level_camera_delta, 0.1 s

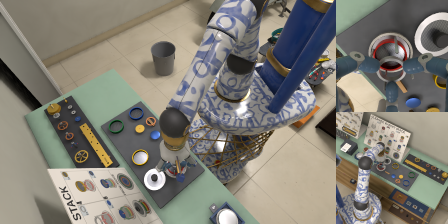R 3 672 257, 0 100 0, -93 0 36, 34, tips 0 -26 132, 21 12 132, -21 12 132. Camera 737, -2 83 56, 100 3 0

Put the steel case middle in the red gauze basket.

R500520500500500500485t500502499i498498499m502498499
